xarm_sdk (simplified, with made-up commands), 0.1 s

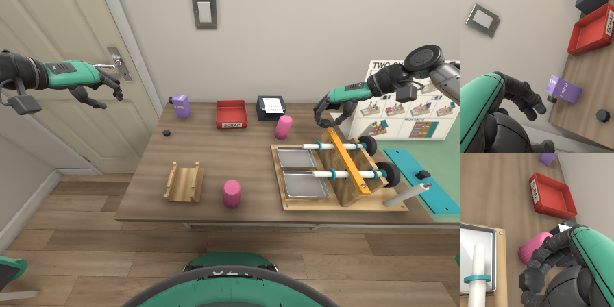R 520 -318 161, 1 -1 -100, 51 86 0, 24, tips 14 27 124, 24 66 125, 6 66 125, -10 43 56, -22 42 51. L 520 349 242, 41 7 -91, -68 69 -25, 32, tips 15 -23 124, 23 -70 125, 6 -70 125, -10 -40 66, -22 -39 59. Base. Head 0 46. Camera 123 0 494, 62 0 -78, 0 -100 0
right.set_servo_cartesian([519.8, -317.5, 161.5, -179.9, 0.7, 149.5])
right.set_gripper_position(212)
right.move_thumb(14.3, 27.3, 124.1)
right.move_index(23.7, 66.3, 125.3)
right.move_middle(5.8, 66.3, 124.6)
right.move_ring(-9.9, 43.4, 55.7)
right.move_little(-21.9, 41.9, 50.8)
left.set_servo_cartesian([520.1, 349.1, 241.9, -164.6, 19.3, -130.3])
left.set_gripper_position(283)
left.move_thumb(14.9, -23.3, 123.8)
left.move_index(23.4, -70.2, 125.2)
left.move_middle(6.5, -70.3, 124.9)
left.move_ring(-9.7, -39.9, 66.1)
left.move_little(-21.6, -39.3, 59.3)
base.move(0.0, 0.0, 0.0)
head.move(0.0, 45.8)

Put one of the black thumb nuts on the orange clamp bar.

right.set_servo_cartesian([519.0, -352.5, 154.1, -179.8, 0.7, 149.5])
right.set_gripper_position(83)
right.move_thumb(15.3, 41.3, 120.2)
right.move_index(22.6, 58.2, 123.2)
right.move_middle(5.7, 60.3, 122.6)
right.move_ring(-10.0, 43.7, 55.5)
right.move_little(-21.3, 41.5, 51.3)
left.set_servo_cartesian([519.9, 349.1, 241.9, -164.6, 19.3, -130.3])
left.move_thumb(15.0, -23.1, 123.8)
left.move_index(23.4, -69.9, 125.1)
left.move_middle(6.6, -69.6, 124.9)
left.move_ring(-9.7, -39.9, 66.2)
left.move_little(-21.4, -39.3, 59.0)
base.move(0.0, -0.1, 0.0)
